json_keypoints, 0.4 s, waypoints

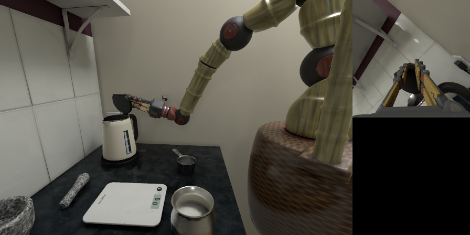R 697 321 290, 61 72 33, 69 -27 -68, 22. Camera -79 620 400, 77 -59 -25, -61 -79 -1
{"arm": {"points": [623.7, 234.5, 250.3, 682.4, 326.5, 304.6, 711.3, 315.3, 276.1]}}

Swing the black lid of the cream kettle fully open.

{"arm": {"points": [621.0, 232.9, 235.7, 687.2, 310.9, 301.5, 712.1, 305.3, 271.1]}}
